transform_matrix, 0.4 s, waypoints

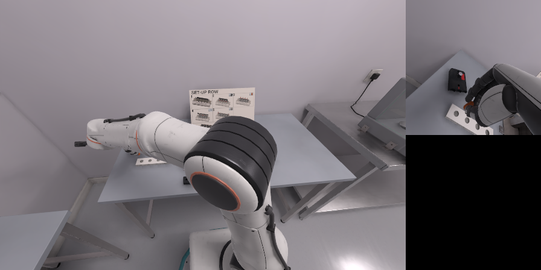R 528 432 929, 9 0 -100, 100 0 9, 4, tips 22 53 176, 34 79 178, 9 76 177, -14 59 80, -31 59 73. Base. Head -6 42. Camera 24 150 1457, 74 -8 -67, -10 -99 0
matrix: 0.004 0.996 0.090 0.528 1.000 -0.004 -0.002 0.432 -0.002 0.090 -0.996 0.929; gripper: 0.004; thumb: 0.022 0.053 0.176; index: 0.034 0.079 0.178; middle: 0.009 0.076 0.177; ring: -0.014 0.059 0.080; little: -0.031 0.059 0.073
base: 0.000 0.000 0.000
head: -0.104 0.733

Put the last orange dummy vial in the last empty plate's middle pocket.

matrix: 0.004 0.994 0.106 0.543 1.000 -0.004 0.002 0.386 0.003 0.106 -0.994 0.957; gripper: 0.000; thumb: 0.022 0.062 0.173; index: 0.032 0.073 0.176; middle: 0.009 0.074 0.176; ring: -0.015 0.061 0.079; little: -0.030 0.059 0.073
